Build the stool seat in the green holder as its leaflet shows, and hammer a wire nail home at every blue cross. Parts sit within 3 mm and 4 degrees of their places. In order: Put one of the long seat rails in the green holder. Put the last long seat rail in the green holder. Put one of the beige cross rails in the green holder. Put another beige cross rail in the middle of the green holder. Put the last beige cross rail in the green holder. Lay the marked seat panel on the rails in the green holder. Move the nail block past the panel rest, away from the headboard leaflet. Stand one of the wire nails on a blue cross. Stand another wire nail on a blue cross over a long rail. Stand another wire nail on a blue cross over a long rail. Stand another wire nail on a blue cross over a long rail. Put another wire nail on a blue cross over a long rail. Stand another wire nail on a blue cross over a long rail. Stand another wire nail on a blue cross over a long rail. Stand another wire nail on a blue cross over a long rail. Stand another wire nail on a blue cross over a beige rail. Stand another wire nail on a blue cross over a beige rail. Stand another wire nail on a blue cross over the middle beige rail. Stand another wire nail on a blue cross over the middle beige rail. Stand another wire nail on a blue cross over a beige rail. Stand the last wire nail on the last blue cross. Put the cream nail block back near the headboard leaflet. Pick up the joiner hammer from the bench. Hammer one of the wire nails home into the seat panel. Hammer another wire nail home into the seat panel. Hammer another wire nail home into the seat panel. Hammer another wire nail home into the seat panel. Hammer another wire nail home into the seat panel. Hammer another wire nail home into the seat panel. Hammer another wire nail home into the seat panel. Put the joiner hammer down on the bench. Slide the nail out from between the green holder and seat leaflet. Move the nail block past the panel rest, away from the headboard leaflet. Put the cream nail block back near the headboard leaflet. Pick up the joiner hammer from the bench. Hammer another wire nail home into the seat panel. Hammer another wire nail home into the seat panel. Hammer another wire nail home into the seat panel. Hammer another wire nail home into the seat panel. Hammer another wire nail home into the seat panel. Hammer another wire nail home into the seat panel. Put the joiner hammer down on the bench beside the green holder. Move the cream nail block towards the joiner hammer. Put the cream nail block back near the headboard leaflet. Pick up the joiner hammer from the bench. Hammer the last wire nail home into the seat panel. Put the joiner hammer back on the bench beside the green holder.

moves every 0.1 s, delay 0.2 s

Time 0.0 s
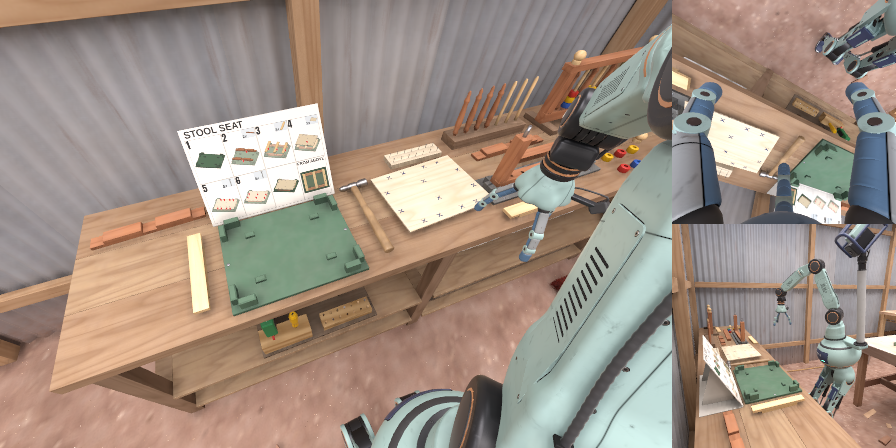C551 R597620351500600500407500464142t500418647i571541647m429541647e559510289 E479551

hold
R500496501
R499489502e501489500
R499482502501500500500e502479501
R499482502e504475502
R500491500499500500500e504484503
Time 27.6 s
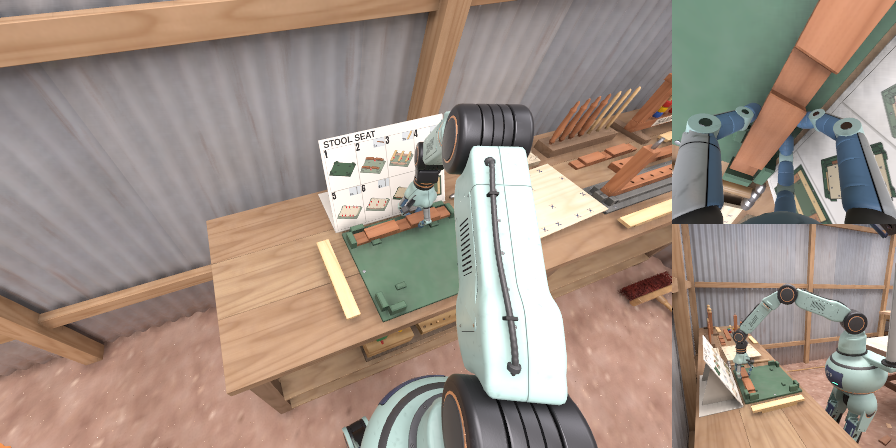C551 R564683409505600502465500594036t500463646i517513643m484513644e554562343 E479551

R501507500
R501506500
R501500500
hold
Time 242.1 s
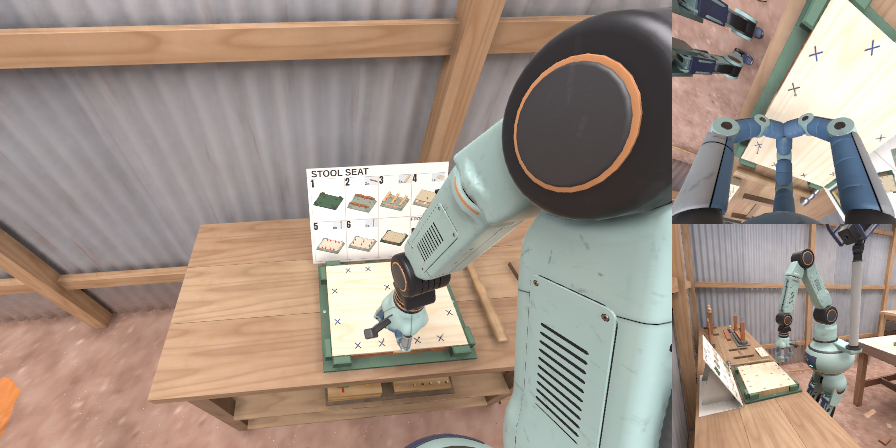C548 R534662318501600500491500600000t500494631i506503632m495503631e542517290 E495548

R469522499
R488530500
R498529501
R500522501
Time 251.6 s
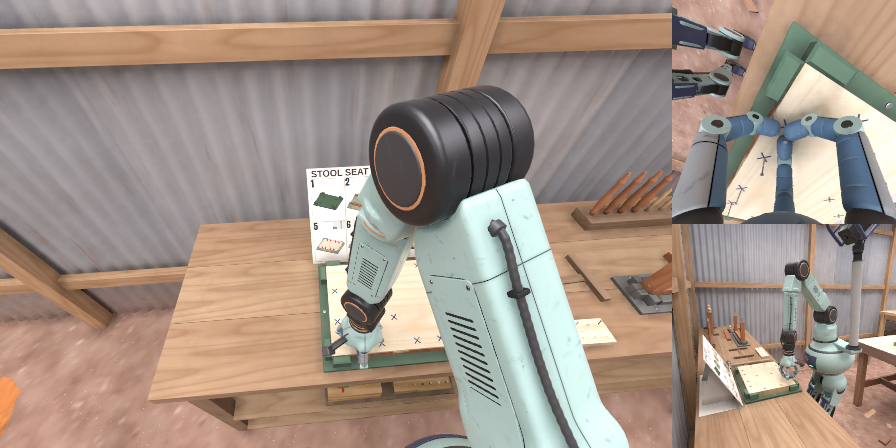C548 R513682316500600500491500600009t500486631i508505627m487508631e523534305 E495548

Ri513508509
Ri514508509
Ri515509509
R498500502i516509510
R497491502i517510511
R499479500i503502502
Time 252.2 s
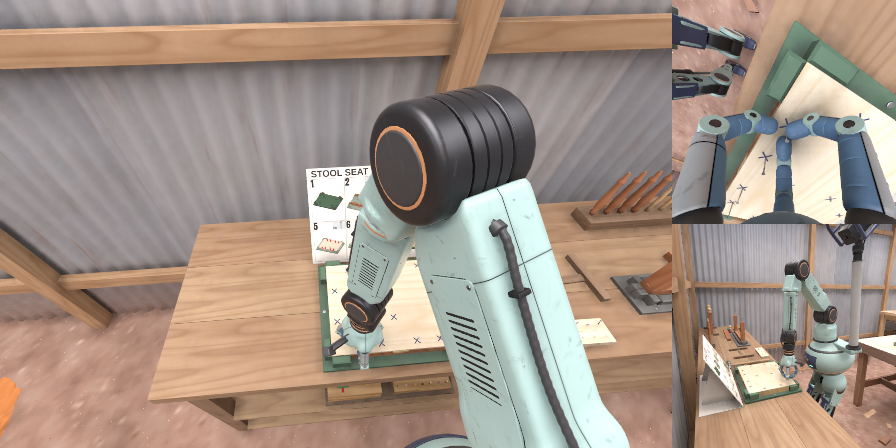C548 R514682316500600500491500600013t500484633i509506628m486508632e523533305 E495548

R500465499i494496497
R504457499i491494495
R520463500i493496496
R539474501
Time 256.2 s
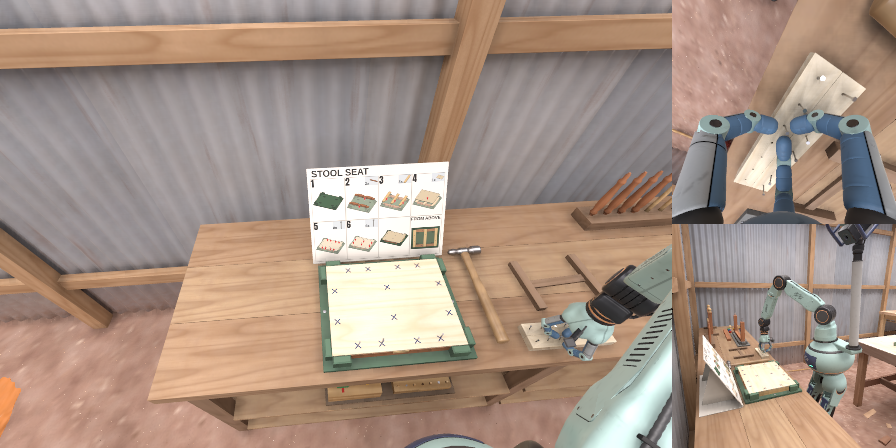C548 R644686323500600500492500600016t500484633i514508633m486508632e609548298 E495548

Rt500505500i496498500m504498501
hold
Rt500505500i496497500m504498500
Rt500505500i496497500m505497500
Rt500505500i496497500m505497500
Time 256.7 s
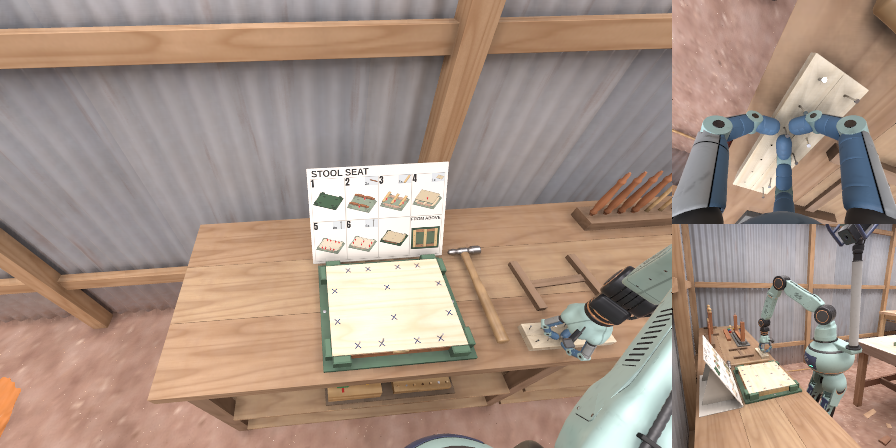C548 R644687323500600500491500600011t500487633i512507633m488507633e609548298 E495548

Rt500505500i495498500
Rt500504500i495498500m504497500
Rt500503497i495497496m506497495
Rt500510491i486492486m515492485
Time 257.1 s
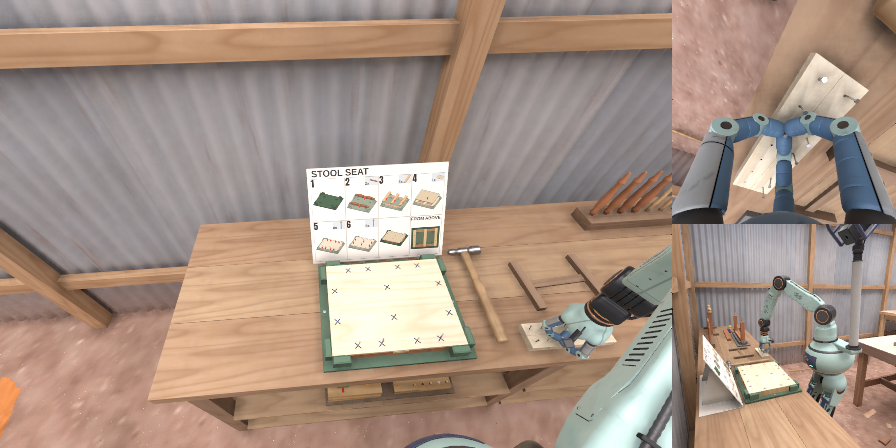C548 R644687323500600500491500600000t500493633i508504633m493504634e609548298 E495548

Rt500516485i478488476m522488475
Rt500517484i477488474m524488474
Rt500518484i476487474m524487474
hold
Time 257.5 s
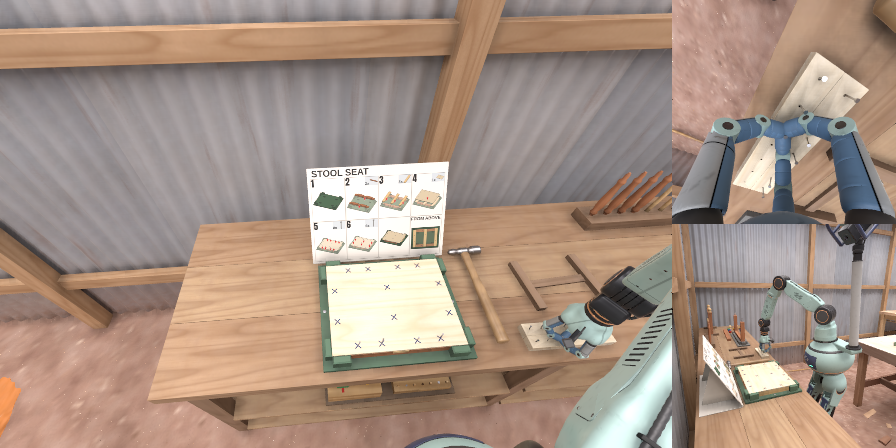C548 R644687324500600500491500600000t500495632i507503632m494502632e609548298 E495548

hold
R500492500
R500484500
R500475500
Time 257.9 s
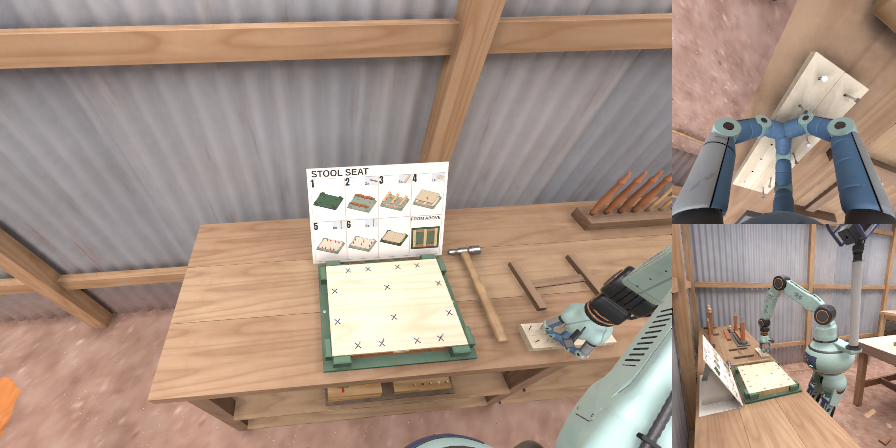C548 R644687323500600500491500600000t500495632i506503632m494503632e609548298 E495548

R499467500
R496456502
R490452506
R473466518
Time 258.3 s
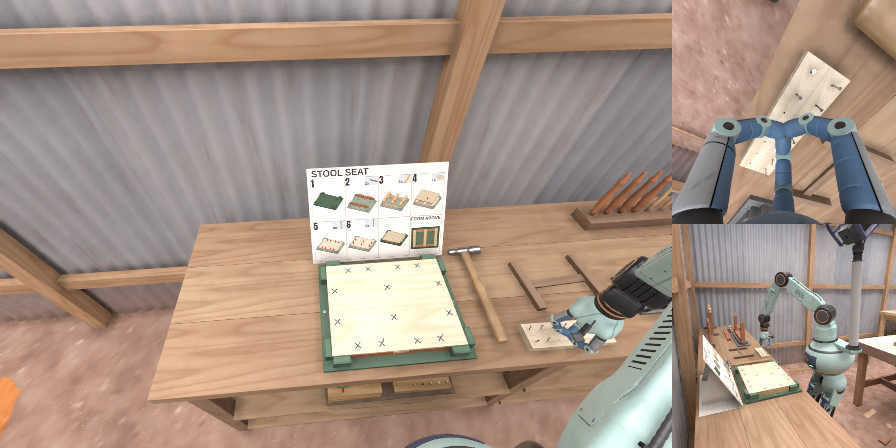C548 R644676324500600500491500600000t500495632i506503632m494503632e605541295 E495548

R456486530
R447497535
R446499535
R445500534
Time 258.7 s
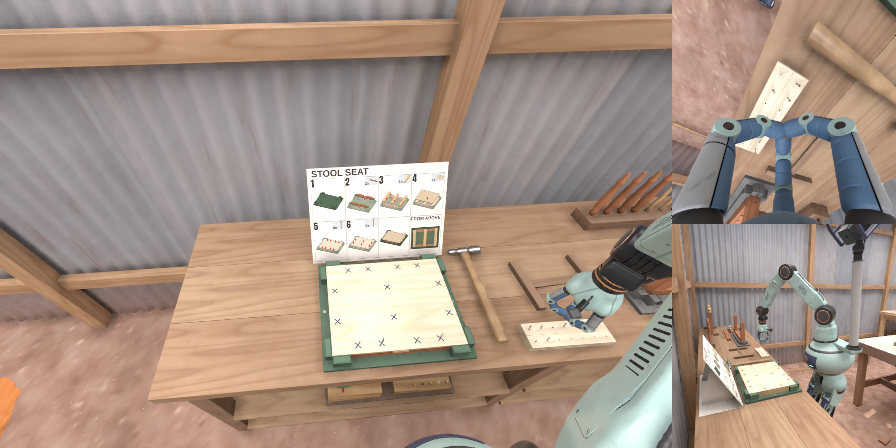C548 R632662331500600500492500600000t500495632i507503632m494503632e594531294 E495548

R446501535
R446501536
R446500536
R445500536
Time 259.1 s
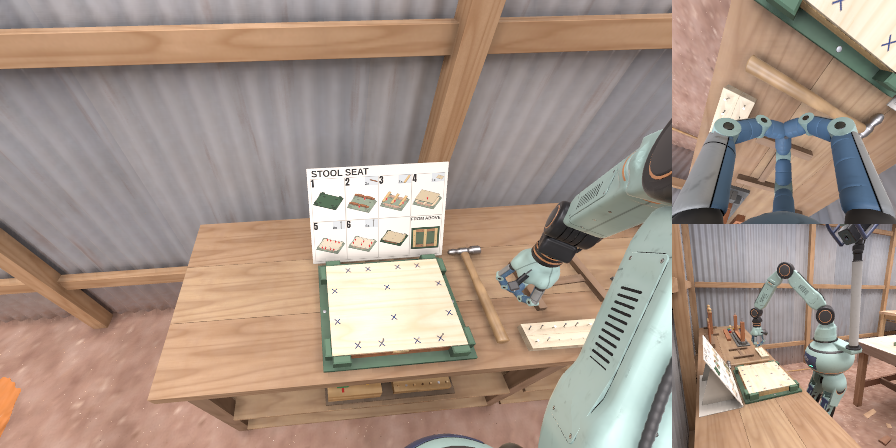C548 R608662346501600500492500600000t500495632i507503632m494503632e581530301 E495548

R446501535
R446501535
R447501535
R450505532
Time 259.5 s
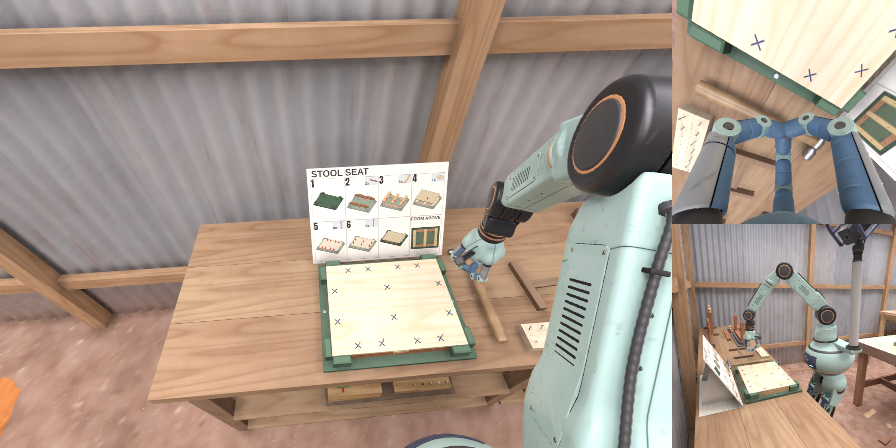C548 R584662361501600500492500600000t500495632i507503632m494503632e568532308 E495548

R457511528500499501500
R475521517
R492530506
R500529500
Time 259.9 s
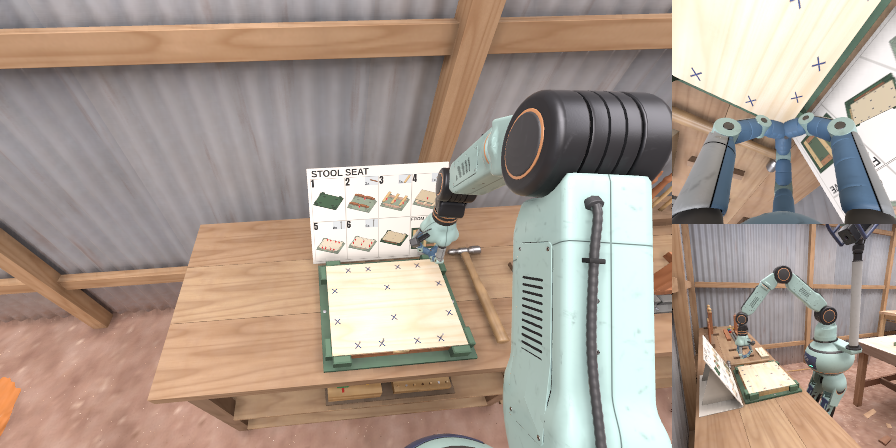C548 R562664375500600499491501600000t500495632i507503632m494503632e557538315 E495548

R501522500
R500512500501500500500
hold
hold
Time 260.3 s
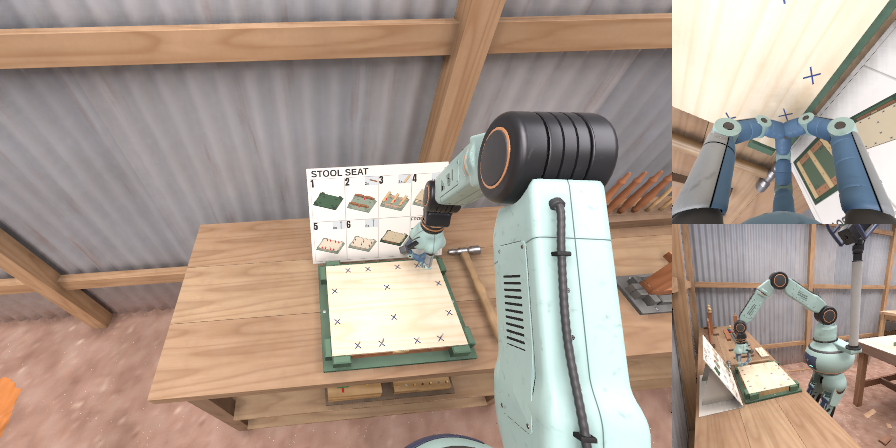C548 R560675376500600499491501600000t500495632i507503632m494503632e556546321 E495548

hold
hold
R500500500502500500500
R500501500505500500500
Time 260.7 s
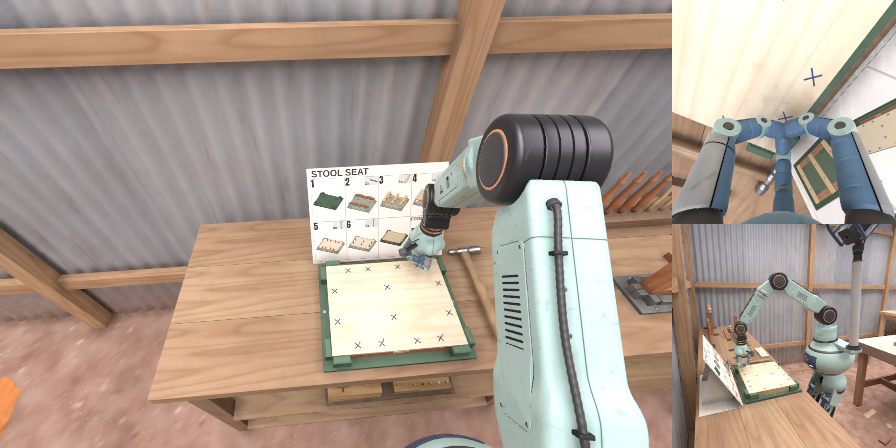C548 R560676376500600500491500600000t500495632i507503632m494503632e556547321 E495548

R500502500508500501500
R500503500509500501500
R500503500510500501500
R499503501510500501500
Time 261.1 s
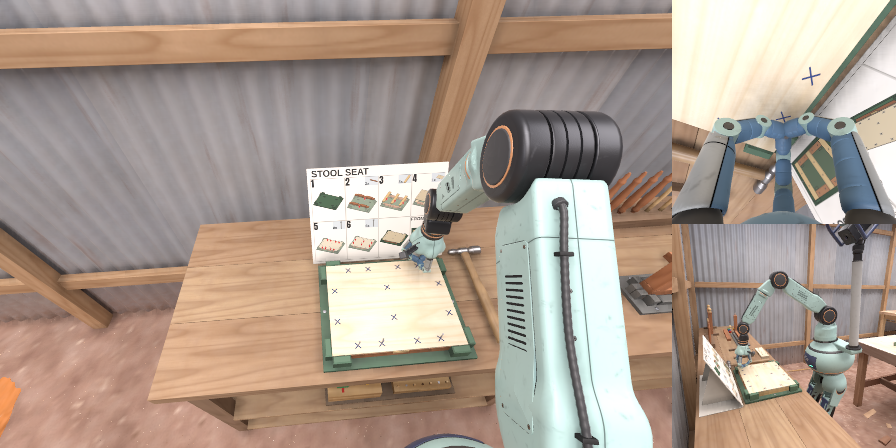C548 R560677377499600509491491599000t500495632i507503632m494503632e557545320 E495548

R499502501509500501500
R500502500508500501500
R501503500505500500500
R501504500503500500500
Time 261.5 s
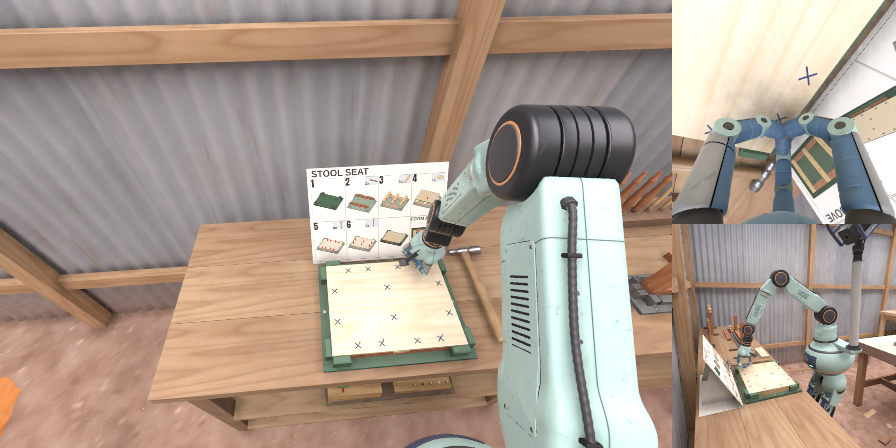C548 R560678377498597522491477597000t500495632i507503632m494503632e557543318 E495548

R500505500
R500506500500500500500
R500505499499500500500
R500506500498500500500
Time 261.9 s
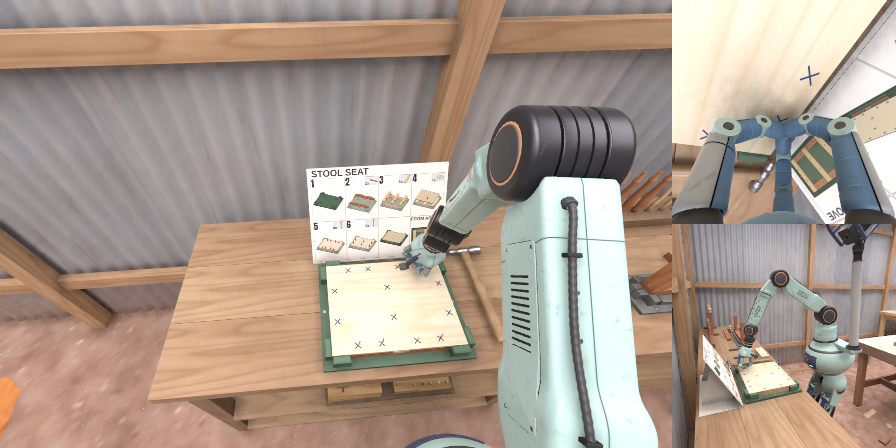C548 R560679378498596527491473596000t500495632i507503632m494503632e558543318 E495548

R499506500496500500500
R499506500494500500500
R500507500491500499500
R500507500489500499500
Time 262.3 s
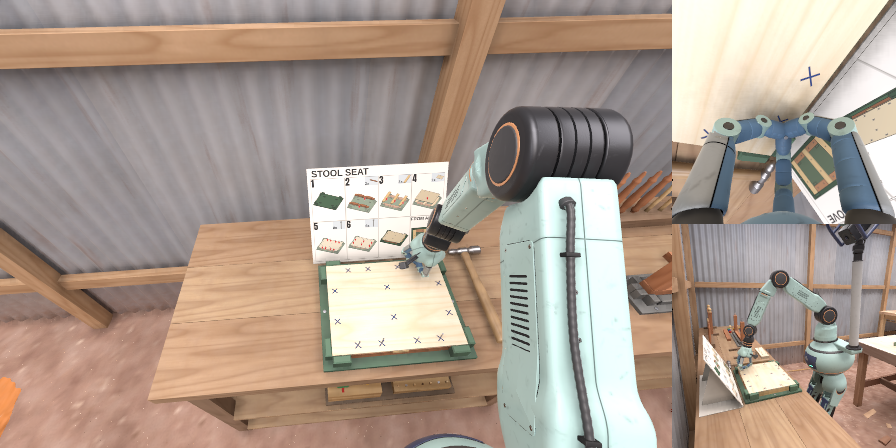C548 R560680378498597524491475597000t500495632i507503632m494503632e558544319 E495548

R500507499488500499500
R500508499489500499500i476487475
R500508498491500499500
R500508498492500499500
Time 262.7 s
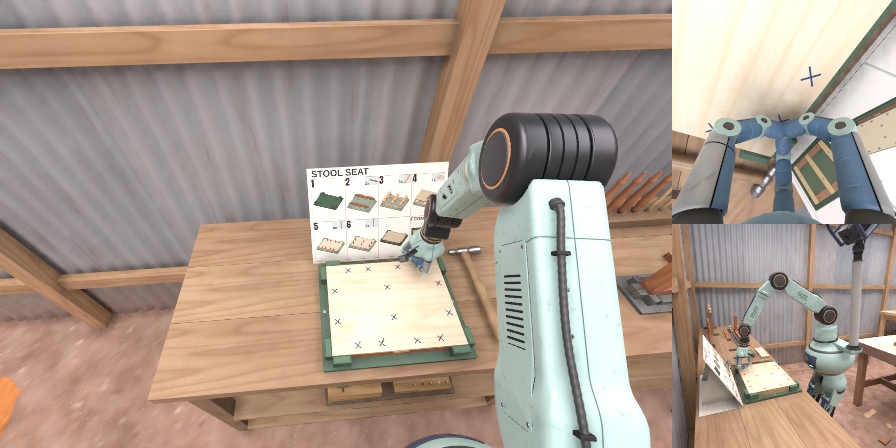C548 R560680378499600510491490599000t500495631i507503632m494503632e557546321 E495548

R500510497
R500512496497500500500
hold
Rt500517485
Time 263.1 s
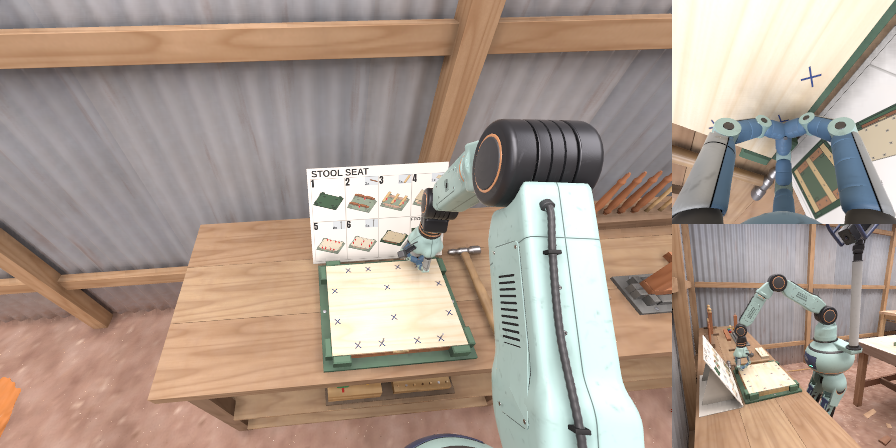C548 R560680378500600502491498600000t500495631i507503632m494503632e557549323 E495548

hold
hold
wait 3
R501511496
R501512496
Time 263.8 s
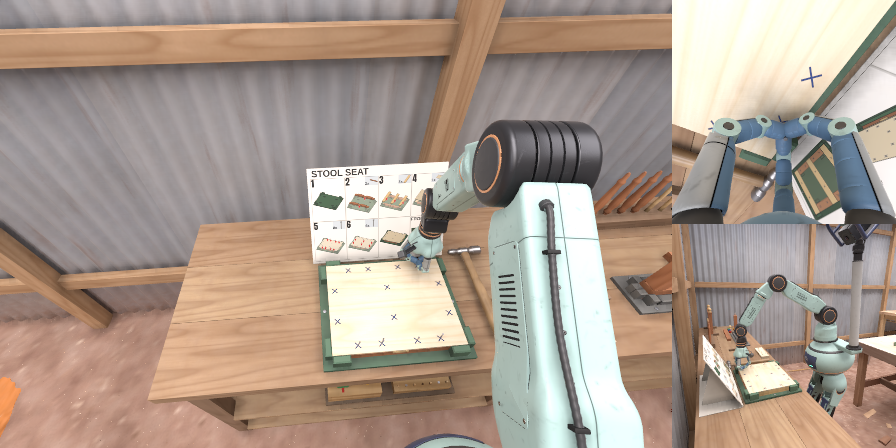C548 R560680378500600502491498600000t500495631i507503632m494503632e557549323 E495548

R501513496
hold
R501512497i477487477m524486477
R501512497
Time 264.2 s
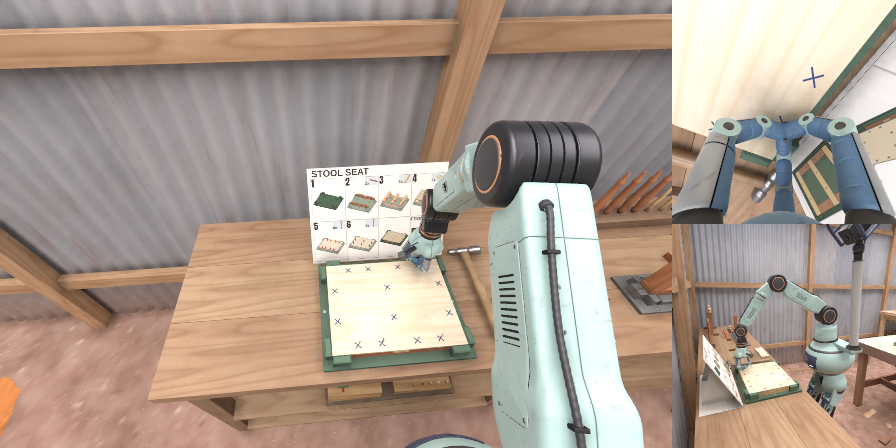C548 R560680378500600502491498600000t500496631i506503631m494503631e557550323 E495548

hold
hold
hold
hold
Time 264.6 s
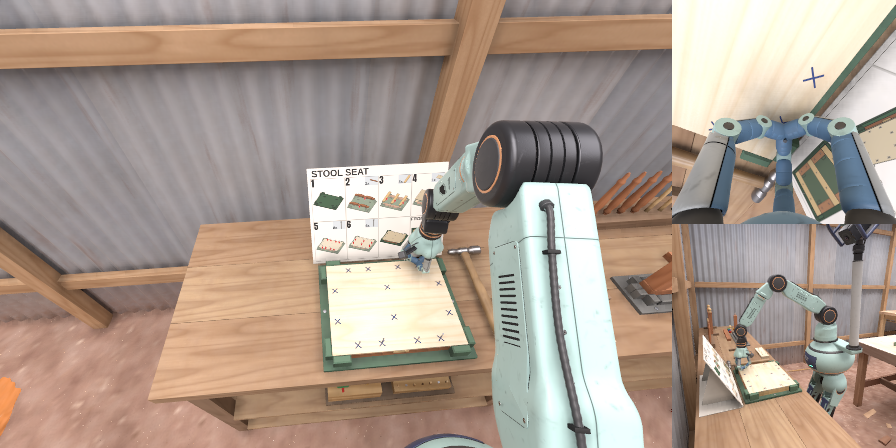C548 R560680378500600502491498600000t500496631i506503631m494503631e557550323 E495548

R501513497
R500514497
R500515497
hold
hold
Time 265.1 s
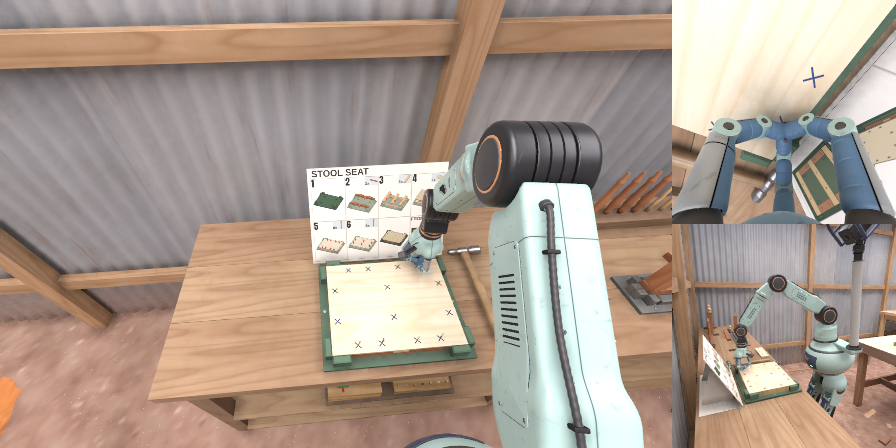C548 R560681378499600502491498600000t500496630i506503630m494503631e557550323 E495548

hold
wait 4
R501516497
hold
hold
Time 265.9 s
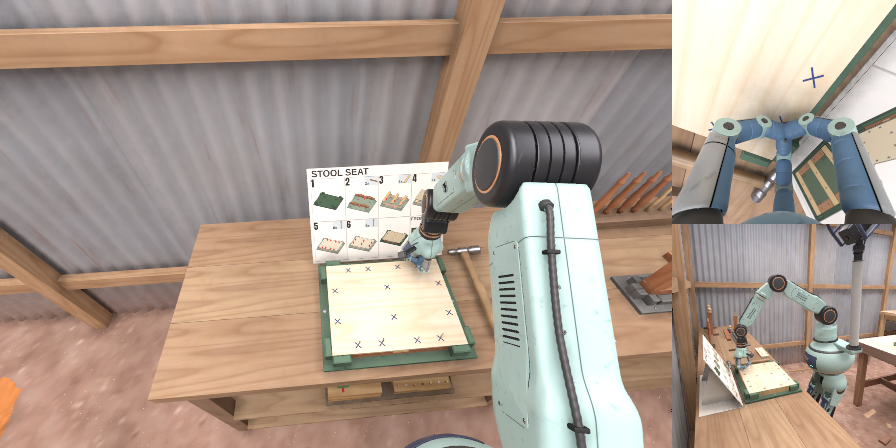C548 R560681378500600502491498600000t500496630i506503630m494503631e557550323 E495548

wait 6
R501517496
hold
hold
R501517496
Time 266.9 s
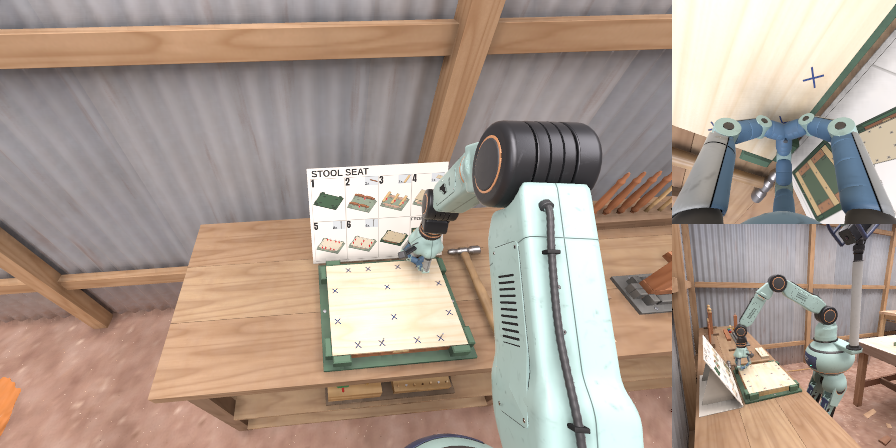C548 R560681378499600502491498600000t500496630i506503630m494503630e557550323 E495548

hold
R501518496
hold
hold
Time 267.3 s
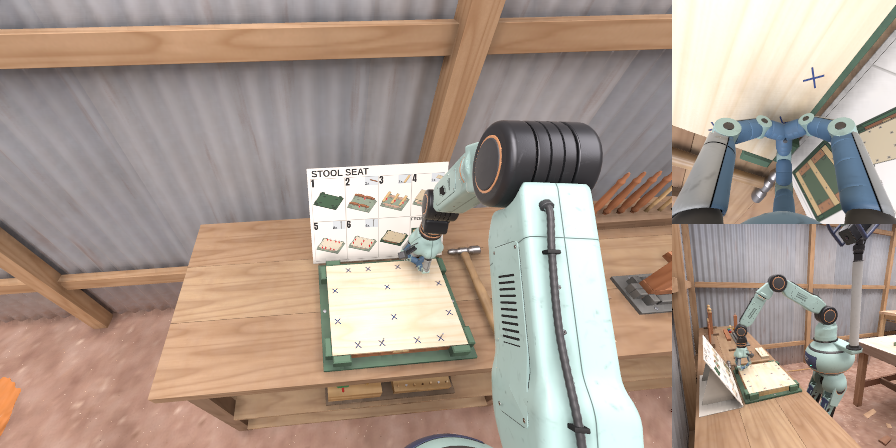C548 R560681378499600502491497600000t500496630i506503630m494503630e557550323 E495548

hold
hold
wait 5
R501519496
hold
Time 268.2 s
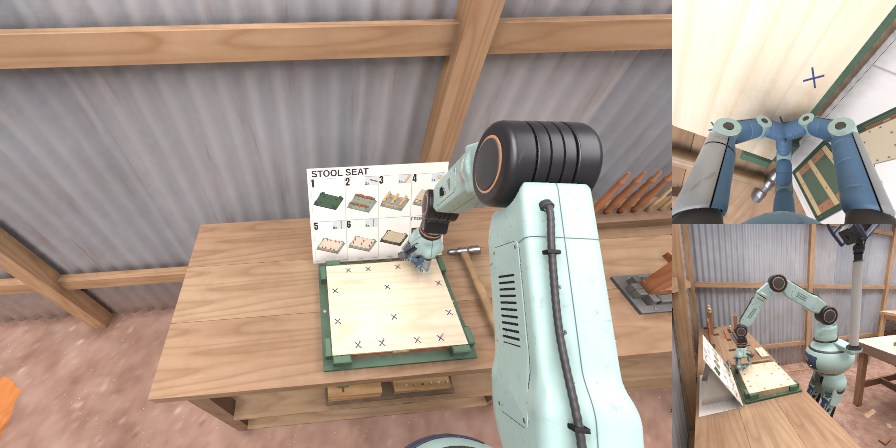C548 R560681378499600503491497600000t500496630i506503630m494503630e557550323 E495548

hold
hold
hold
hold
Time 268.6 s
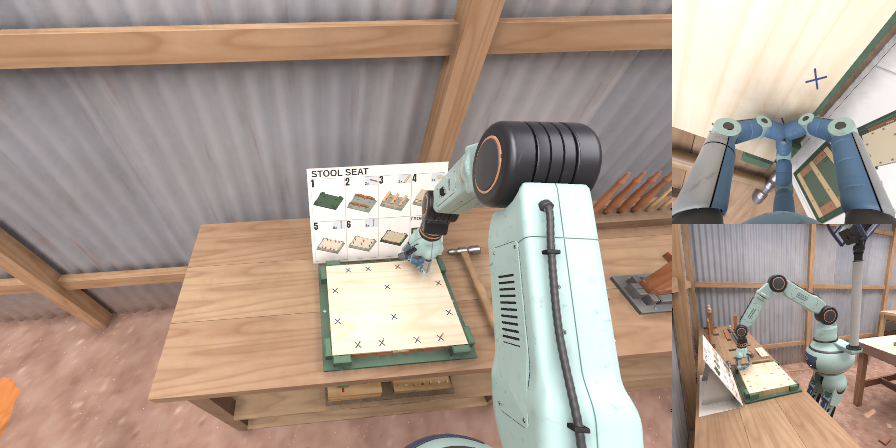C548 R560681378499600502491498600000t500496630i506503630m494503630e557550324 E495548

hold
hold
R500518498
hold
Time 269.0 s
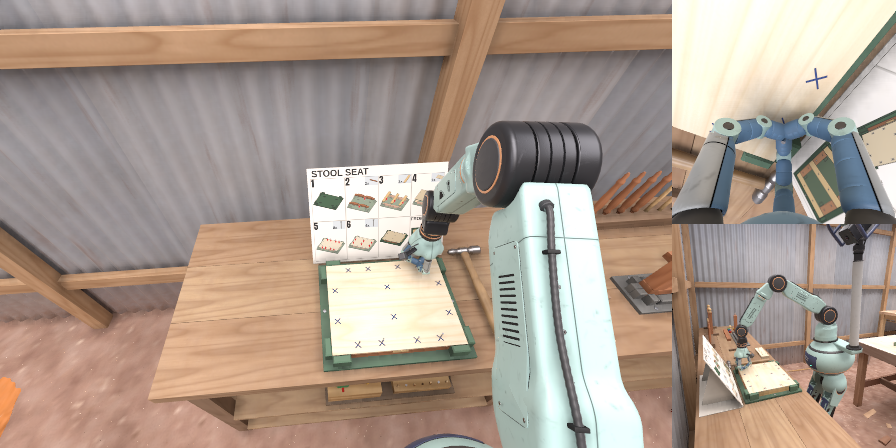C548 R560681378499600502491498600000t500496630i506503630m494503630e557550324 E495548

R500519497
hold
hold
hold
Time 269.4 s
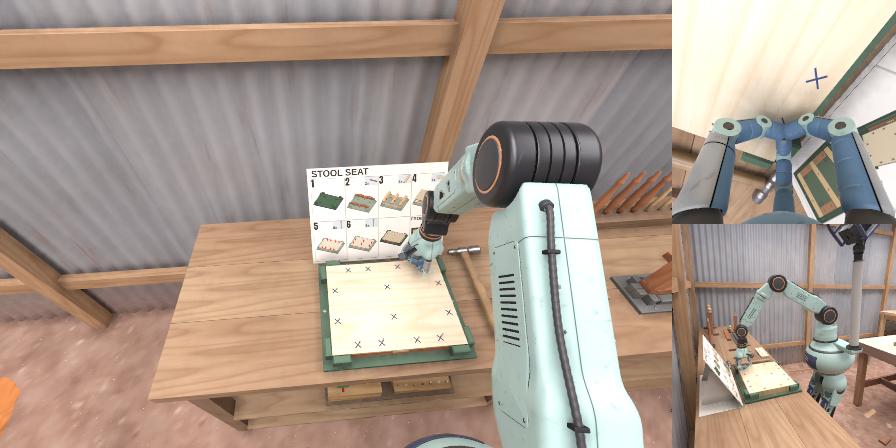C548 R560681378499600503491497600000t500496630i506503630m494503630e557550324 E495548

hold
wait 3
R500519497
R500520497
hold
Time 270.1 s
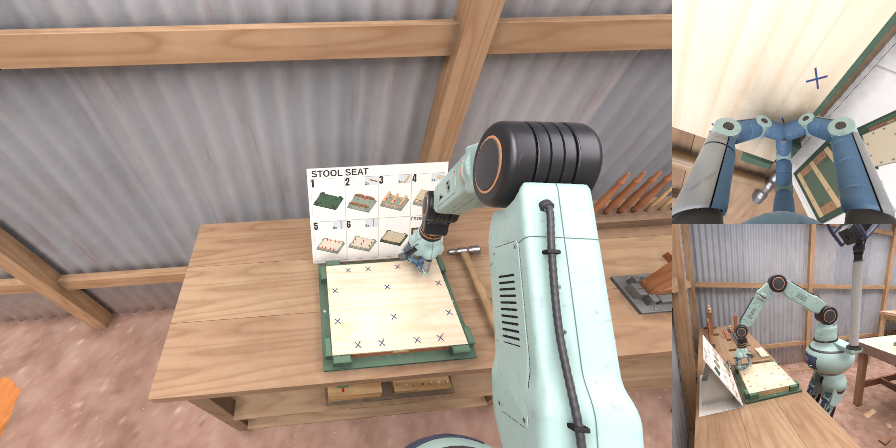C548 R560681378499600503491497600000t500496630i506503630m494503630e557550324 E495548

hold
hold
R499521497
hold
hold
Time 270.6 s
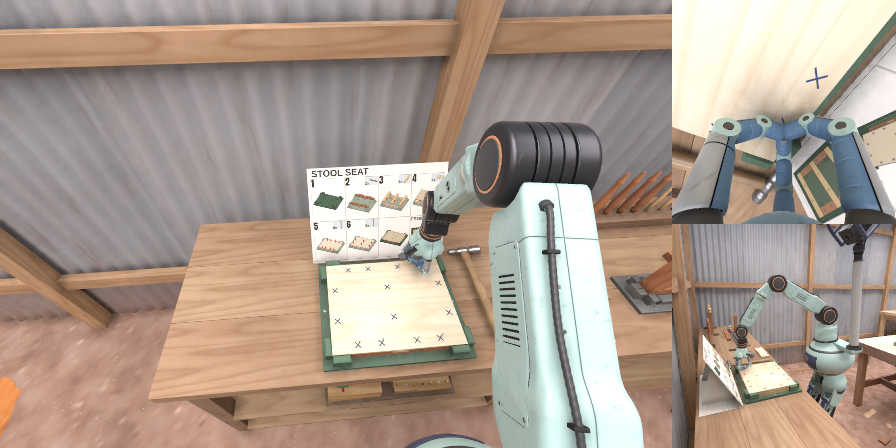C548 R561681378499600503491497600000t500496630i506503630m494503630e557550324 E495548

hold
hold
hold
hold
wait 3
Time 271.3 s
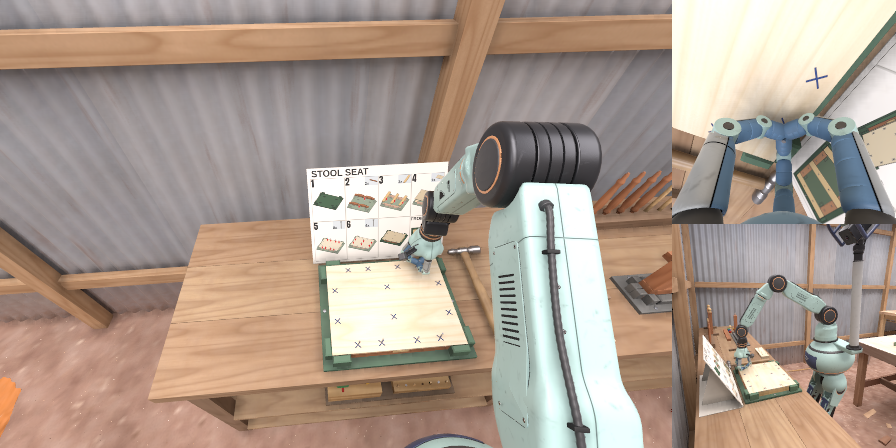C548 R560681378499600503491497600000t500496630i506503630m494503630e557550324 E495548

hold
hold
R500521497
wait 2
R499521496
hold
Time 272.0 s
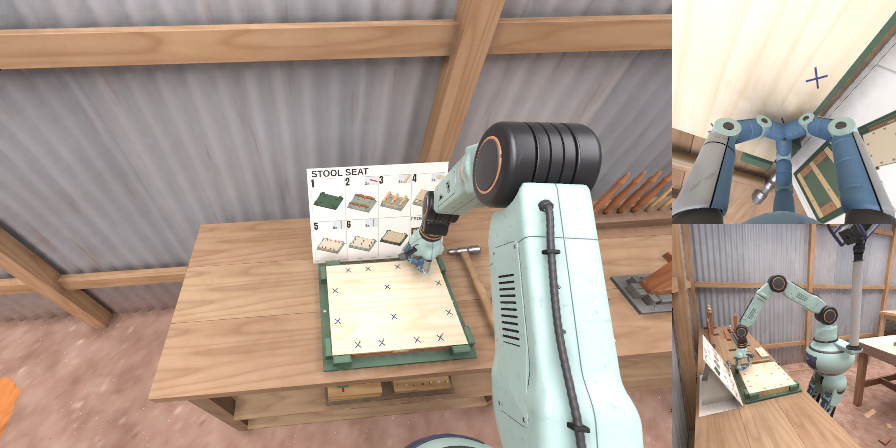C548 R561681378499600503491497600000t500496630i506503630m494503630e557550324 E495548

hold
R500516497
R500512498
R500507499
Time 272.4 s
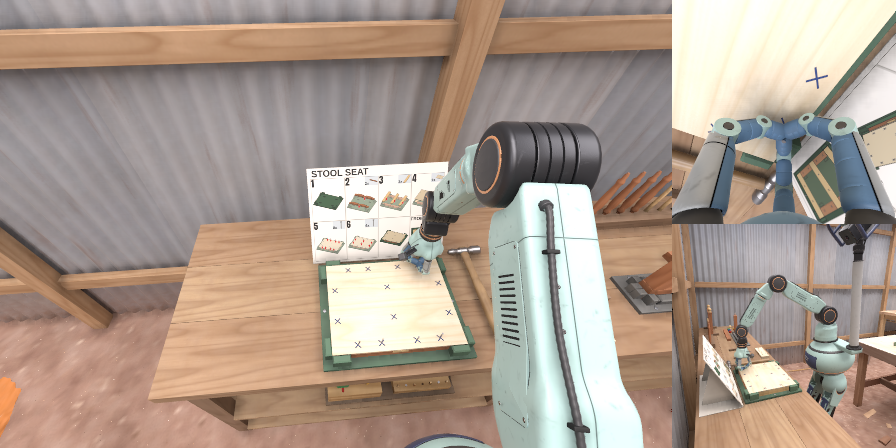C548 R561681378499600503491497600000t500496630i506503630m494503630e557550324 E495548

R500503499
R500503499m524487476
Rt500513489i481490483m519489482
Rt500505497i493496495m507496495
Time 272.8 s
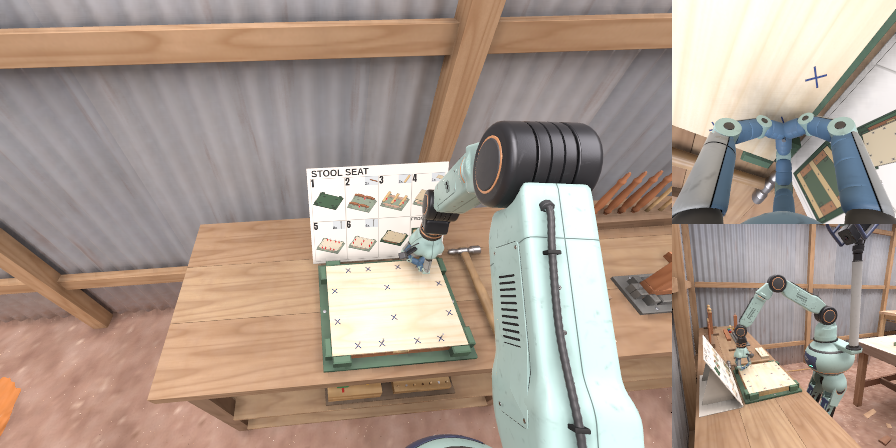C548 R561681377499600501491499600000t500496631i506502631m494503631e557550323 E495548

Rt500499500i500501500m499500500
Rt500497500i502502500m497502500
Rt500495500i504503500m496503500
Rt500491501i508505501m492506501
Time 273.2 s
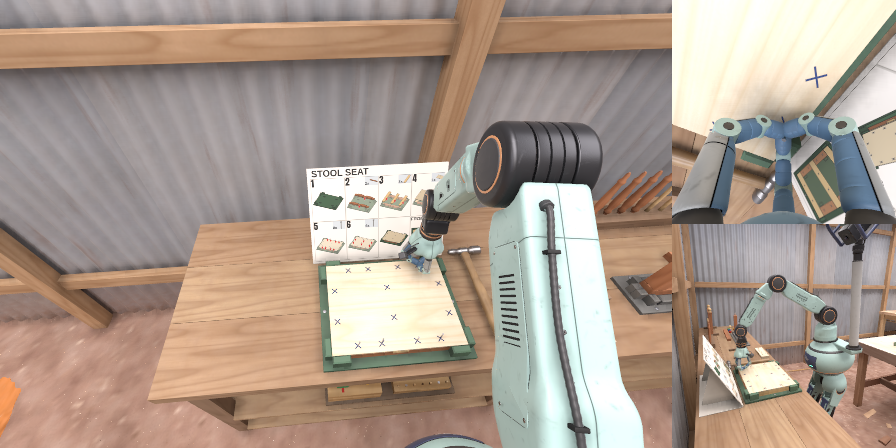C548 R561681377500600501491499600000t500495632i507503631m494502631e557550323 E495548

Rt500492501i510507502
Rt500494501i511507504m496503501
Ri511507505
Ri512507506
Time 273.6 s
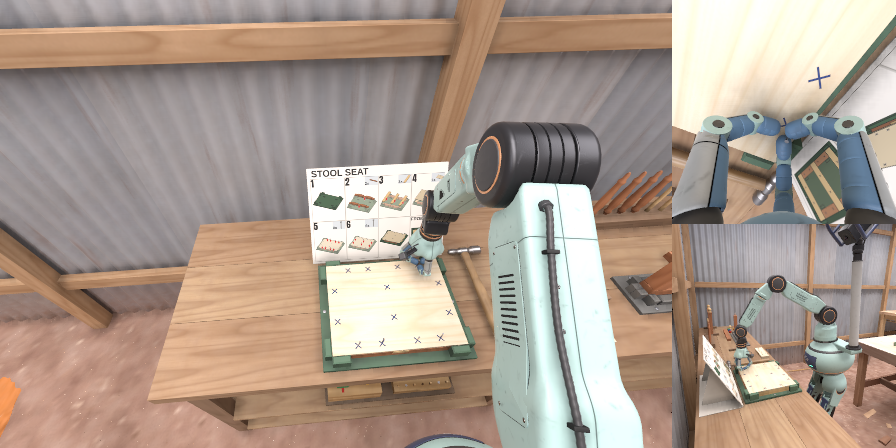C548 R561682377500600501491499600011t500486632i509505628m487508632e557550323 E495548

hold
Ri505503504
Ri496498500
Ri494496499
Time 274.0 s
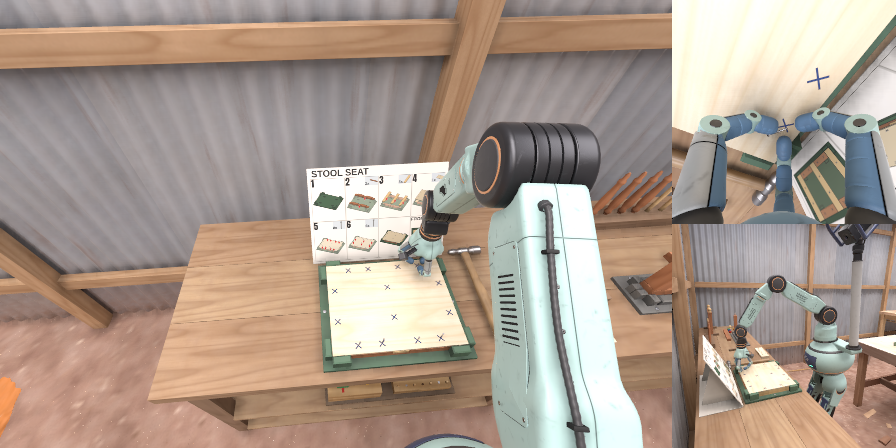C548 R561682377500600501491499600021t500484633i520512634m486508632e557550323 E495548

Ri495497498
R500499500i497498499
R500493500
R500486500
